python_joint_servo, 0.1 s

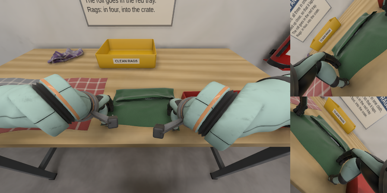R joints 119 63 -75 138 105 -112 138, 478 -86 13, 3 0 -100, 100 0 3, 42, tips 13 12 104, 18 66 105, 3 66 105. L joints 99 66 -54 137 107 -124 133, 495 123 13, 2 0 -100, -100 -1 -2, 42, tips 13 -12 105, 18 -66 105, 4 -67 105. Torso joints 73. Base. Head 0 22. Camera 290 0 307, 71 0 -70, 0 -100 0
right.servo_j([2.084, 1.103, -1.305, 2.401, 1.831, -1.953, 2.411])
right.gripper.move(0.042)
right.move_thumb(0.013, 0.012, 0.104)
right.move_index(0.018, 0.066, 0.105)
right.move_middle(0.003, 0.066, 0.105)
left.servo_j([1.732, 1.147, -0.939, 2.393, 1.874, -2.163, 2.314])
left.gripper.move(0.042)
left.move_thumb(0.013, -0.012, 0.105)
left.move_index(0.018, -0.066, 0.105)
left.move_middle(0.004, -0.067, 0.105)
torso.move(0.073)
base.move(0.000, 0.000, 0.000)
head.move(0.001, 0.385)

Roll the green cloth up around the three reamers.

right.servo_j([2.075, 1.101, -1.308, 2.398, 1.819, -1.949, 2.408])
right.move_middle(0.003, 0.067, 0.105)
left.servo_j([1.724, 1.142, -0.942, 2.391, 1.863, -2.161, 2.312])
head.move(0.001, 0.387)
